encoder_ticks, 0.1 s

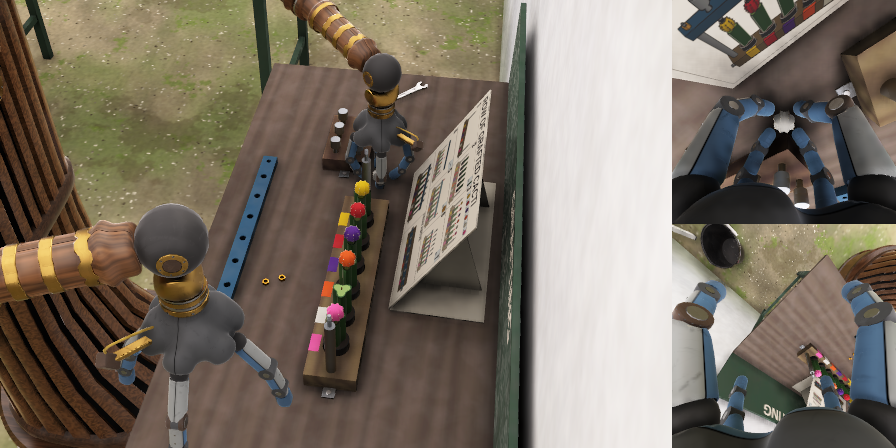R joints 86 94 -82 104 96 -97 -72, 558 -594 380, 0 0 -100, 0 100 0, 195, tips 0 -110 179, 109 0 179, 0 109 179, -109 0 179. L joints 51 66 -100 91 -115 81 -35, 686 273 20, 0 0 -100, 18 -98 0, 45, tips 0 32 179, 32 0 179, 0 -32 179, -32 0 179. Torso joints 415. Base. Camera 858 -1196 1328, -13 69 -71, 99 17 -2
3028,3119,1118,3230,3141,947,1233,195,0,-110,179,109,0,179,0,109,179,-109,0,179,2629,2798,910,3089,742,2975,1644,45,0,32,179,32,0,179,0,-32,179,-32,0,179,415,0,0,2048

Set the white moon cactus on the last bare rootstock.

3028,3119,1117,3230,3141,947,1233,195,0,-110,179,109,0,179,0,109,179,-109,0,179,2630,2798,909,3089,742,2974,1644,38,0,27,179,28,0,179,0,-28,179,-28,0,179,415,0,0,2048
